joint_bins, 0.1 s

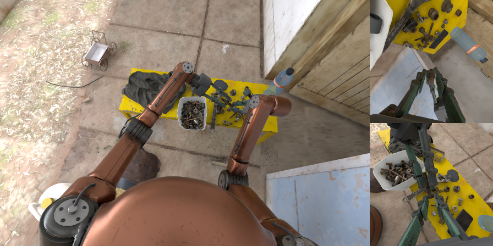R joints 42 -6 16 111 12 -111 113, 687 -186 613, 37 37 -85, 91 -35 24, 20. L joints 64 10 -18 62 86 -83 -125, 706 -131 624, -22 -87 -43, 50 -48 72, 31. Torso joints 157. Camera 249 8 1421, 36 5 -93, 15 -99 0

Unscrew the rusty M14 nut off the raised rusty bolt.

128 128 128 128 128 128 128 1 128 128 128 127 128 127 123 58 128
